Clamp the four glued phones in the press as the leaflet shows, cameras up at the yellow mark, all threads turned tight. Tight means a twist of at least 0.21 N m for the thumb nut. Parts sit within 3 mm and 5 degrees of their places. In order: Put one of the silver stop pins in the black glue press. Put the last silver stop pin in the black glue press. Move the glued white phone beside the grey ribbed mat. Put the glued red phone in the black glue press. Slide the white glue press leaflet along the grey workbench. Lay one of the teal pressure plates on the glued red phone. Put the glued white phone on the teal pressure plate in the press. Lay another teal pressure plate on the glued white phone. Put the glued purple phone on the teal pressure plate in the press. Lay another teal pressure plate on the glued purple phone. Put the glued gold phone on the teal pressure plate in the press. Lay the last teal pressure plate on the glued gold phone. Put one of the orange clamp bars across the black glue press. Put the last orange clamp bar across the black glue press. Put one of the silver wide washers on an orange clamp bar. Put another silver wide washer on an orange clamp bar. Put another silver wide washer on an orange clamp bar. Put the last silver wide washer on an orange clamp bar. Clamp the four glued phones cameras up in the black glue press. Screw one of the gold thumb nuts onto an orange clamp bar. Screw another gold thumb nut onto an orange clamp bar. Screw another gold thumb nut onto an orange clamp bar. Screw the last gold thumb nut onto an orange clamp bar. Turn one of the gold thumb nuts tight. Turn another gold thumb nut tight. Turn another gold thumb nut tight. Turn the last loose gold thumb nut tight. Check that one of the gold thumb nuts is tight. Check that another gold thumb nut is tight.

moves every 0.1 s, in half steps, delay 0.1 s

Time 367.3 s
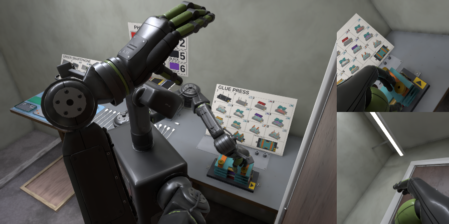C534 R507536354572539557533408522096t515488623i521606624m504606625r487607622l472604602e488602284 L570701436501600500425501434034t514476624i524424626m506430625r490460566l478461560e520637487

Li500507499
Li499509499
Li499509499m501505499
Li499510498m501506499
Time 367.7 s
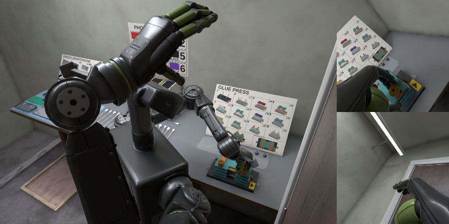C534 R507536354572540557533408522096t515488623i521606624m504606625r487607622l472604602e488602284 L571701435501600501425501434035t515476624i524425626m506426626r490460566l478461560e521637486

L503500485i499511498m501507499
L524500472i499512498m501508499
L539500472i499511498m501509498
L535498505i500502500m500510498
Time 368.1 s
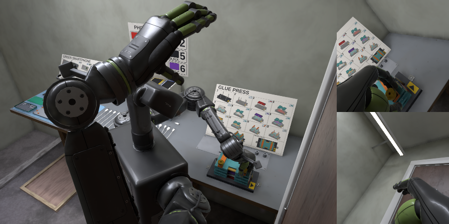C534 R507536354572540557533408522096t515488623i521606624m504606625r487607622l472604602e487602284 L576701431500600500425500434028t515476624i523436624m507430626r490460566l478461560e523638482

L518498540i500495501m500504499
L488498557i500494501m499498500e475492542
L461500551i500495501m500496501e469490550
L448500528e479492531
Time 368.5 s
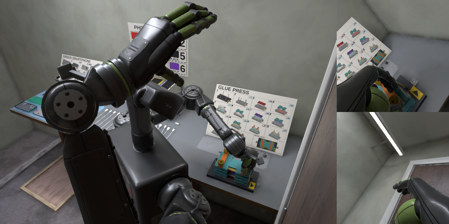C534 R507536354572539557533408522096t515488623i521606624m504606625r487607622l472604602e487601284 L574701439500600500424500435035t520481625i523431625m506432625r490460566l478461560e519637489

L453500500t494494499
L483500464m500499500
L518500446t500499500
L542500447t501500500
